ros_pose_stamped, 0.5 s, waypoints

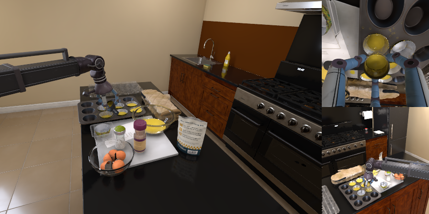R 217 857 1022, 11 20 -97, -50 86 11, 52, tips 0 -32 146, 31 17 146, -31 17 146. Camera 756 184 1463, -30 84 -46, 93 37 7
pose: {position: {x: 0.2166, y: 0.8566, z: 1.0219}, orientation: {x: -0.254, y: 0.961, z: 0.081, w: 0.081}}
gripper: {position: 0.0523}
thumb: {thumb_x: 0.0000, thumb_y: -0.0319, thumb_z: 0.1461}
index: {index_x: 0.0305, index_y: 0.0171, index_z: 0.1462}
middle: {middle_x: -0.0310, middle_y: 0.0173, middle_z: 0.1462}

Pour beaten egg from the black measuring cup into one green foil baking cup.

pose: {position: {x: 0.2171, y: 0.8569, z: 1.0194}, orientation: {x: -0.254, y: 0.963, z: 0.063, w: 0.064}}
gripper: {position: 0.0379}
thumb: {thumb_x: 0.0000, thumb_y: -0.0243, thumb_z: 0.1438}
index: {index_x: 0.0193, index_y: 0.0106, index_z: 0.1428}
middle: {middle_x: -0.0191, middle_y: 0.0110, middle_z: 0.1428}
